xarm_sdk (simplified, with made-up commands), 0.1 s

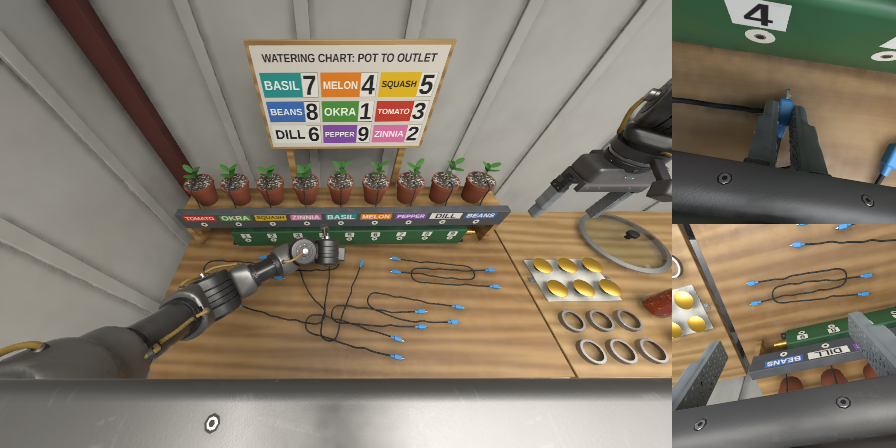R 427 -467 441, 0 0 -100, 0 100 0, 110. L 567 20 32, 49 -3 -87, -8 -100 0, 12. Base. Head 0 52. Camera 126 0 783, 62 0 -79, 0 -100 0
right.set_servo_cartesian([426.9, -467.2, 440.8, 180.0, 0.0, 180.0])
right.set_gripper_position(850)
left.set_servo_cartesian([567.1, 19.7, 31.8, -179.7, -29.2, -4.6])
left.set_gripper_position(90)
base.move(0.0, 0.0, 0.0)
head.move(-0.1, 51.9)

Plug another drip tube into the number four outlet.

right.set_servo_cartesian([426.7, -467.1, 440.8, 180.0, 0.0, 180.0])
left.set_servo_cartesian([566.6, 20.9, 59.7, -179.8, -29.4, -4.3])
left.set_gripper_position(0)
base.move(-0.1, 0.0, 0.0)
